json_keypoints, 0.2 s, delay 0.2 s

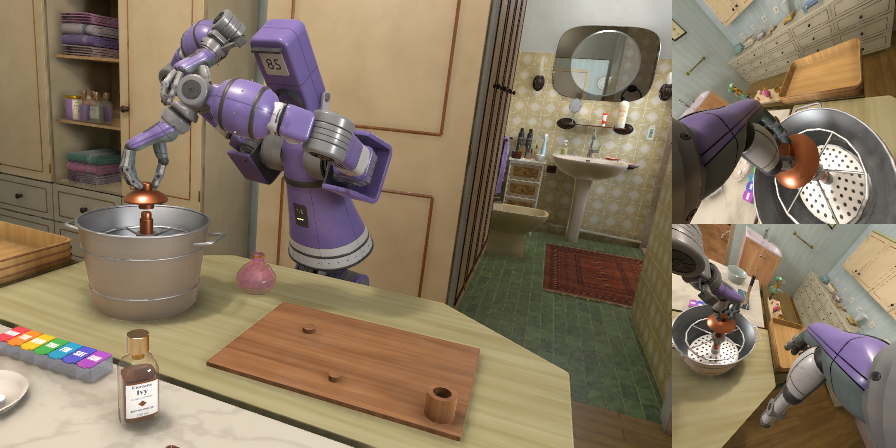R 345 -136 444, 0 0 -100, 97 -25 0, 96, tips 15 -12 123, 21 106 124, 4 106 125, -13 107 122. L 560 10 277, 0 0 -100, -82 57 0, 18, tips 15 -30 124, 22 -62 125, 4 -64 125, -12 -58 122. Base. Camera 1160 1014 505, -76 -60 -25, -63 77 9
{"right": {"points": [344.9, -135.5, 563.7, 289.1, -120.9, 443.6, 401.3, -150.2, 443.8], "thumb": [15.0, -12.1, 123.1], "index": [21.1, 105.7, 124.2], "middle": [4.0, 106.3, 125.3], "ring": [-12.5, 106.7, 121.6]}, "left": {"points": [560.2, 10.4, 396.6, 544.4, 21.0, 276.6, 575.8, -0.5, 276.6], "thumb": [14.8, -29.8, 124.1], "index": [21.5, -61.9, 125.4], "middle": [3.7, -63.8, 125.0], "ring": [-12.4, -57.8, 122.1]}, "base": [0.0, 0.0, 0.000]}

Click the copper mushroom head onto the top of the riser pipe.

{"right": {"thumb": [14.9, -12.0, 123.1]}, "left": {"points": [559.6, 10.1, 388.9, 549.7, 16.5, 268.9, 569.2, 3.2, 269.0], "thumb": [16.2, -46.8, 119.0], "index": [20.6, -50.3, 121.6], "middle": [4.6, -58.0, 122.3], "ring": [-12.4, -57.9, 122.1]}, "base": [-0.2, 0.0, 0.000]}
